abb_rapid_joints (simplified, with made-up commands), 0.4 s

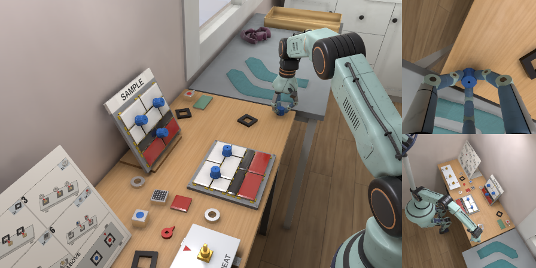R joints 60 54 56 11 65 -64, 307 -572 26, 0 1 -100, 100 0 0, 23, tips 0 -19 146, 17 10 146, -18 10 146. Torso joints 172. Base. Camera 174 550 732, 31 -73 -61, -92 -39 -1
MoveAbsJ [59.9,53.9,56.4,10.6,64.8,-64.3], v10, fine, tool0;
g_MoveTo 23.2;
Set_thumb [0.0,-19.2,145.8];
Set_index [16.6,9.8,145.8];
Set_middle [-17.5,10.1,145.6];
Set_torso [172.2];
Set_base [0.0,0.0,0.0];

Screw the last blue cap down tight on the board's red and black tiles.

MoveAbsJ [60.0,51.1,57.1,10.4,67.0,-65.9], v80, fine, tool0;
g_MoveTo 8.4;
Set_thumb [0.0,-7.5,139.9];
Set_index [0.9,0.6,137.1];
Set_middle [-2.6,1.9,137.9];
